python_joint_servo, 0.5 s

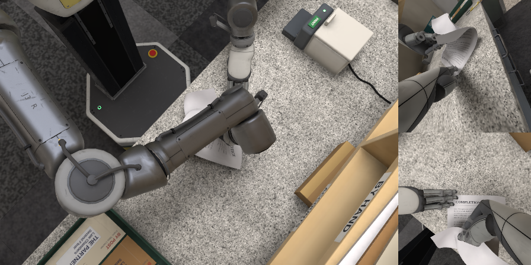R joints 76 32 -90 95 103 -75 68, 479 -26 88, -87 -4 -49, 49 9 -87, 0, tips 17 43 135, 19 56 136, 7 49 68, -12 47 60. L joints 69 53 -126 122 -7 -44 75, 455 147 2, 16 22 -96, -50 86 11, 39, tips 30 -105 101, 29 -155 105, 4 -164 113, -19 -157 105. Torso joints 850. Camera 623 -233 953, -15 17 -97, 75 66 -1
right.servo_j([1.328, 0.551, -1.577, 1.650, 1.800, -1.307, 1.178])
right.gripper.move(0.000)
right.move_thumb(0.017, 0.043, 0.135)
right.move_index(0.019, 0.056, 0.136)
right.move_middle(0.007, 0.049, 0.068)
right.move_ring(-0.012, 0.047, 0.060)
left.servo_j([1.209, 0.920, -2.191, 2.136, -0.122, -0.770, 1.311])
left.gripper.move(0.039)
left.move_thumb(0.030, -0.105, 0.101)
left.move_index(0.029, -0.155, 0.105)
left.move_middle(0.004, -0.164, 0.113)
left.move_ring(-0.019, -0.157, 0.105)
torso.move(0.850)

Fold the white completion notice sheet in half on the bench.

right.servo_j([1.325, 0.522, -1.564, 1.587, 1.826, -1.331, 1.132])
right.gripper.move(0.001)
right.move_thumb(0.018, 0.058, 0.130)
right.move_index(0.020, 0.043, 0.131)
right.move_middle(0.007, 0.048, 0.068)
left.servo_j([1.222, 0.909, -2.202, 2.136, -0.091, -0.773, 1.303])
left.gripper.move(0.038)
left.move_thumb(0.031, -0.105, 0.101)
left.move_index(0.029, -0.156, 0.105)
left.move_middle(0.007, -0.162, 0.111)
